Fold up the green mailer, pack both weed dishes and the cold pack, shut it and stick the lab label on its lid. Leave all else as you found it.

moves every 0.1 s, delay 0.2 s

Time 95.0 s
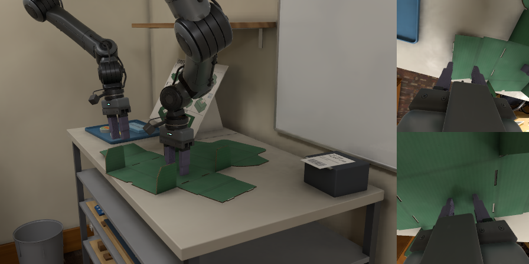C515 R481608534500600500571500429047e499509464 L431599584513598487570481431046e364486619

L502515499
hold
L499500502
hold
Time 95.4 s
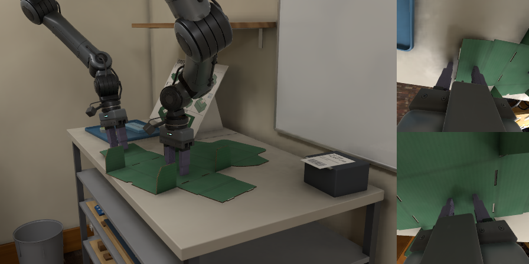C515 R481608534500600500571500429047e499509465 L430607584517597483569476432046e364489617

hold
hold
hold
L499499502
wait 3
L504500496
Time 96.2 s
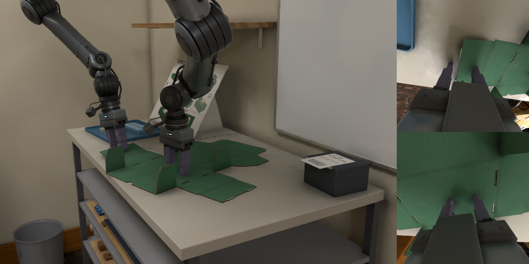C515 R481608534500600500571500429047e499509464 L430607585517597484569476432046e364489617

L509499492
L509492492501500501500
L506485494502500502500e507497504
L508482492502500502500e508497505
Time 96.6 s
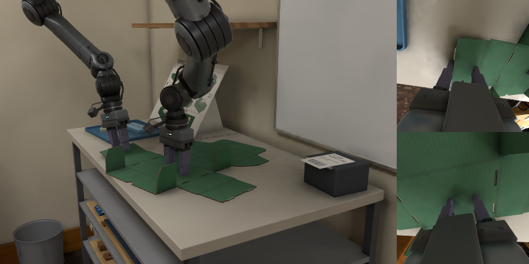C515 R481608534500600500571500429047e499509464 L433606582516597484569478431047e366490616

L510482490502500502500
L512484488501500502500
L513487488501500501500
L509492492
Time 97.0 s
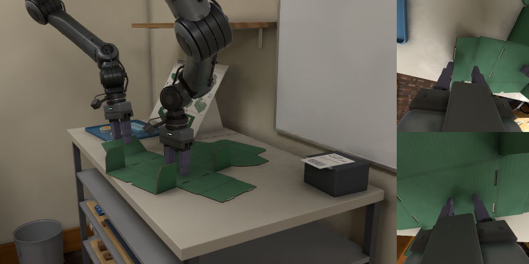C515 R481608534500600500571500429047e499509464 L435599579513598488570483431047e368489618

hold
hold
L500500499499500500460
L500500499499500500460
L500500500500500500460
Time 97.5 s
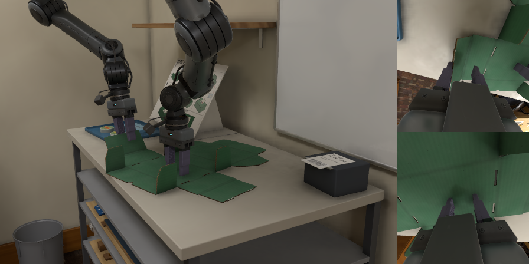C515 R481608534500600500571500429047e499509464 L438596577512599489570484430046e371491617

L500501500500500500460
L500501499500500500472
L500500500
hold
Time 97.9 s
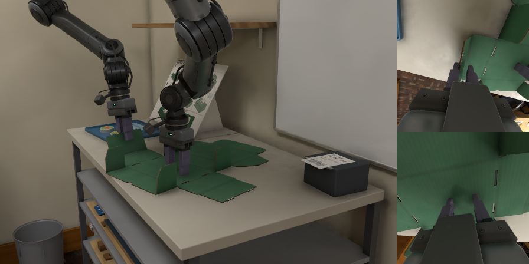C515 R481608534500600500571500429047e499509464 L438596577512599488570484430006e371491617

hold
L498499502501500501500
L500492499504500504500
L504484495507500507500
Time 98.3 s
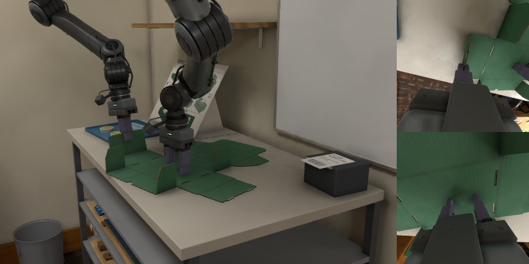C515 R481608534500600500571500429047e499509465 L439596576512598488570482430002e371491617

L507480493507500508500
L509480491506500506500
L510482489505500506500
L511485489504500505534
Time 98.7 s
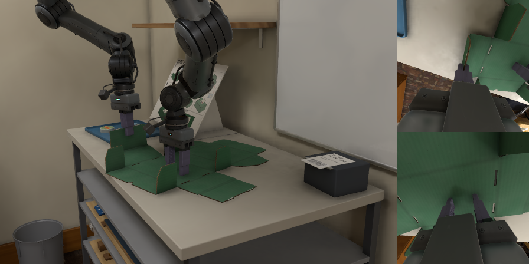C515 R481608534500600500571500429046e499509465 L441590574504600496571494430002e378493616

L508490492502500502500
hold
hold
hold
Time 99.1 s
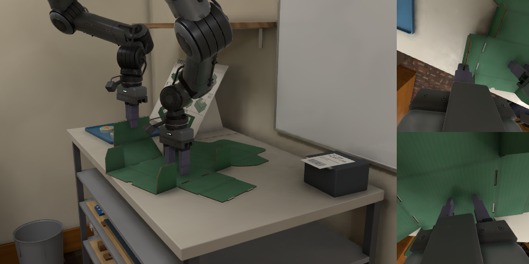C515 R481608534500600500571500430046e499509465 L445583570496600504571505430002e390497612

hold
hold
hold
L500500501500500500500
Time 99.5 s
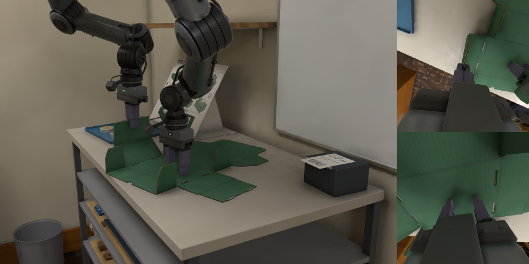C515 R481608534500600500571500430046e499509465 L445583570497600503571504430020e390497612

hold
L500498500500502500504e503497503
L501489500500508500500e510490510
L502480499500515500503e518482516
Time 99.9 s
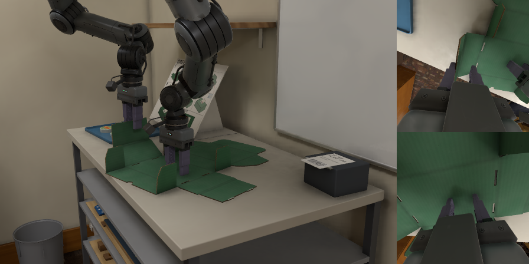C515 R481608534500600500571500430046e499509465 L445583570497600503571504430036e390497612

L505481496499518500500e524481514
R502507498 L508487492499519501504e529483510
R506492493 L511494489499519501500e533484506
R514477486 L514499487499518500504e534485502
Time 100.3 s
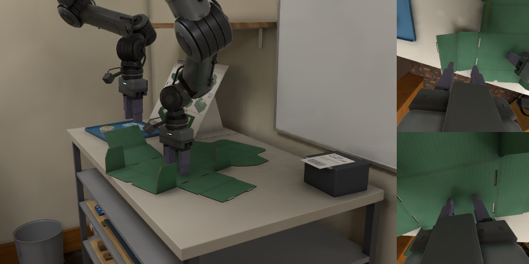C515 R481608534500600500571500430046e499509465 L446577569498600503556504417043e396491617

R522474478 L516504484500518500500e536486498
R529484472501500501500 L518507483500519500504e534492492
R532494469501500502500 L519507481499519500500e528498487
R533500468501500502500 L519507481499518500504
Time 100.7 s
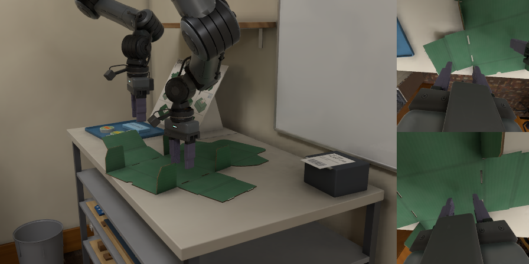C515 R486601529500600501571500429047e503507457 L452576563498600503531503405051e411485618

R533502468 L517509483499518500500
R533503467501500501500e514483471 L516511484499519500504
R533503468502500502500e514482472 L515513486500519500500
R533503468e510483474 L513516488500518500506
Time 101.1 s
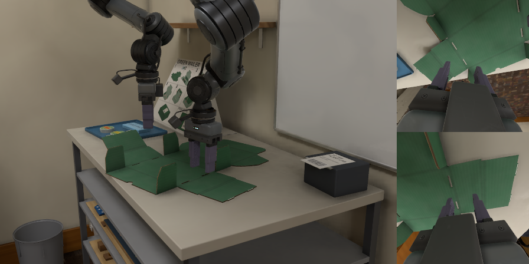C515 R501600515498600502571503429047e510501443 L460579555499600502503502400059e422485612

R532508469501500501500e506486479 L510520490499518500500
R528513472e504490485 L508523492499519500505
R517509483 L508524493500519500500
R506503494 L507525493500518500505
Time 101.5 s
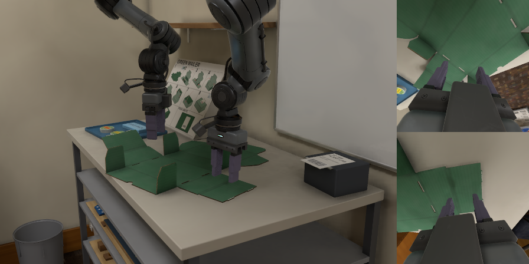C515 R515602500496600504571506430047e514493432 L465586550499600502474501403069e429486605

L506525493499518500500
L506525493499519500505
L507525493499519500500
L507523494499517500500
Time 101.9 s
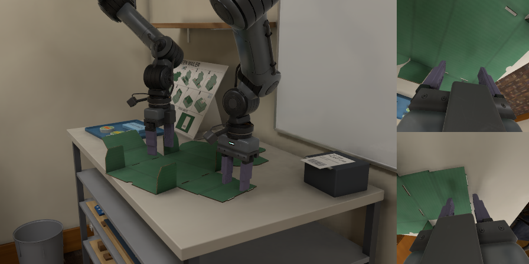C515 R519604496496600504571506429047e515492430 L469599546499600501445500416084e434489597

L505514496500510499500
hold
L499500500500501500500
hold
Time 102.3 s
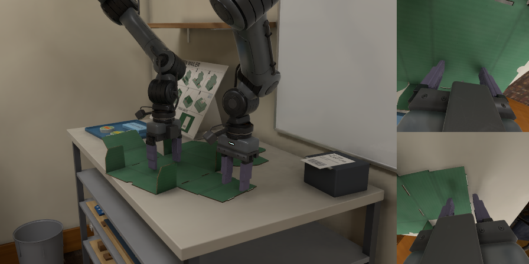C515 R519604496496600504571506429047e515492430 L471606544499600500430500429084e436491592

hold
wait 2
L500501500
L500501499
Le503498498
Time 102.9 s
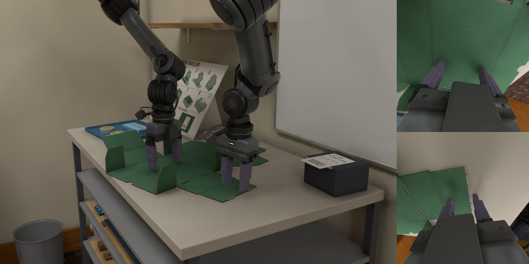C515 R519604496496600504571506429047e515492430 L471606544499600500429500430084e436491592

hold
hold
hold
R500506501 L500505500500499500500
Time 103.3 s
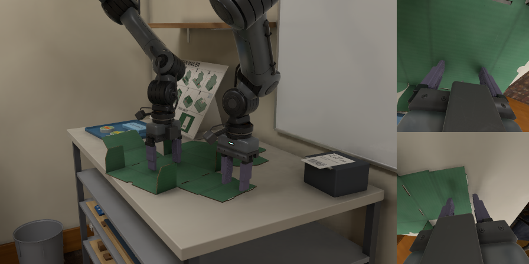C515 R519604496496600504571506429047e515492431 L471607543499600500429500429084e437490591

R501512502500499500500 L500509500
R499512502 L499511500
R500509501 L499511500
R498505501 L499512500
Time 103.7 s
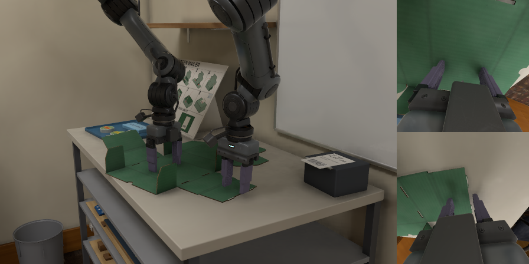C515 R519607496495600504571506430047e514494433 L471608544499600500430500429084e437491590

R496502503
R494502504
R492501506
R493494505501500501500
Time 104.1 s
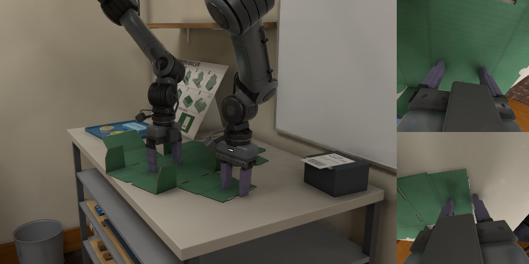C515 R519609497496600504571505430047e514494433 L471608544499600500430500429084e437491590

R494485504502500502500
R492480505503500503500
R490480507504499504500
R488482509504499504500
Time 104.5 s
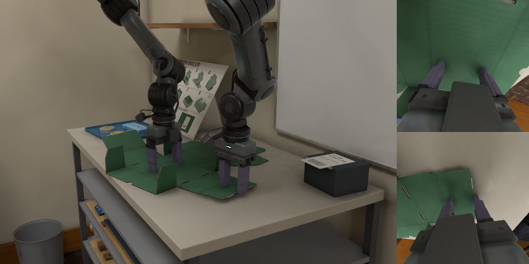C515 R518606498496600504571506430048e514494432 L471608544499600500430500429084e437491590

R487483511503500504500
R485485513503500504500
R486488511504499503500
R499497499504499504500
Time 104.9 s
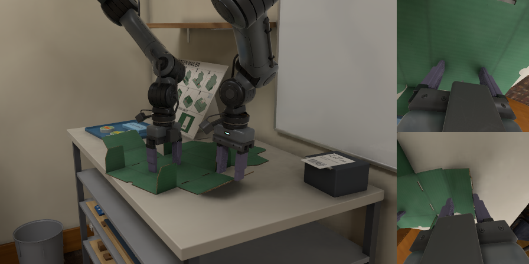C515 R516598500493600507571510430048e515492430 L471608544499600500430500429084e437491590

R513508485505500505500
R518516481505500505500
R514520485505500505500
R506524495504500504500
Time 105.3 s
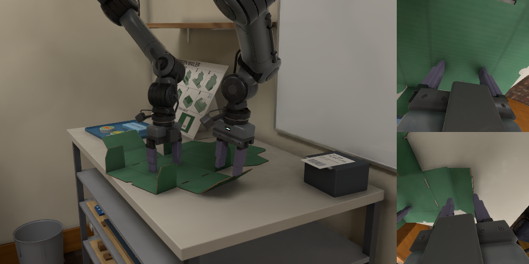C515 R517597498488598512570518431047e515490426 L471608544499600500430500429084e437491590

R500524499502500502500
R498515501
R499505499
hold
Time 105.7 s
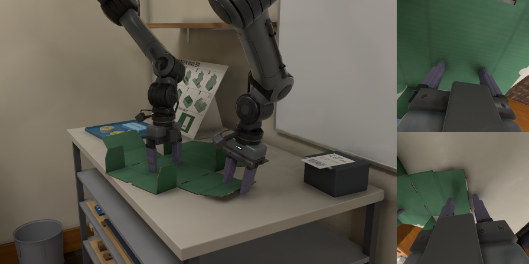C515 R519607497483597517569524432046e513493429 L471608544499600500430500429084e437491590

hold
R495502504
R490501508e501502505
R488494510500500500500
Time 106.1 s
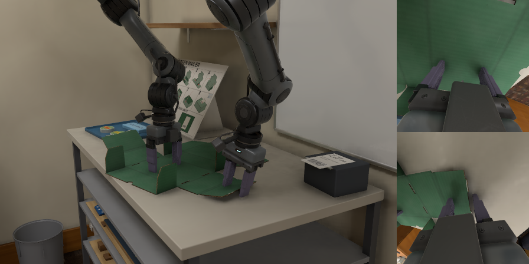C515 R519607497483597517569524432046e513493429 L471608544499600500430500429084e437491590

R489486509499499499500
R489481509499499499500
R487482512499500499500 L499512500
R485485513499500499500
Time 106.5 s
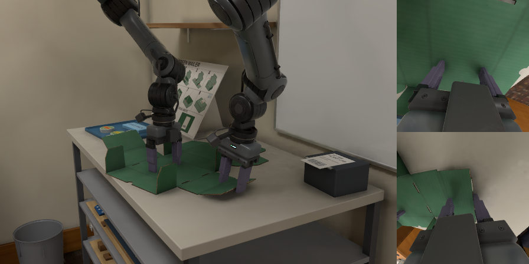C515 R517603499486598514570520431048e515492429 L471608544499600500430500429084e437491590

R486487512
R491492507500499500500
R496497503
R499499500500500500500
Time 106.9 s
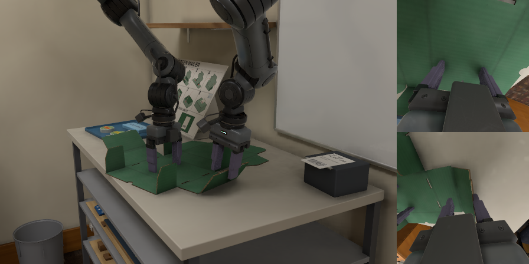C515 R512597504487598513570518431047e515492430 L471608544499600500430500429084e437491590

R499499500500500500460
R499500500500500500460
R499500500500500500460
hold
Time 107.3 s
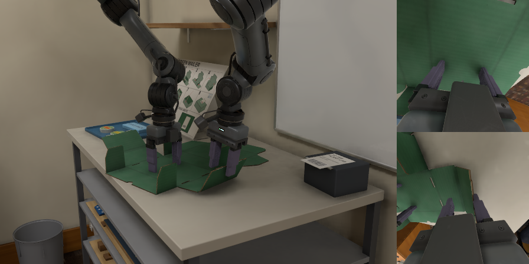C515 R511597504488598513570518431047e515492430 L471608544499600500430500429084e437491590

R499500500500500500467
hold
R500500499
R500500499
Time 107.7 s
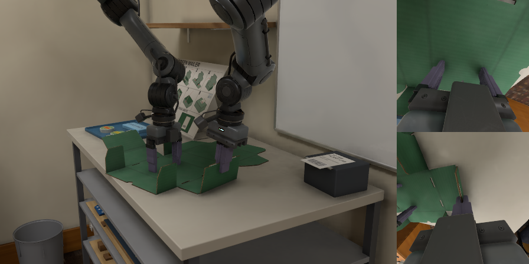C515 R511597505488598513570518431004e515492430 L471608544499600500430500429084e437491590

R499499499
R496491502496500497500
R493483505494500494500
R490480508493499494500
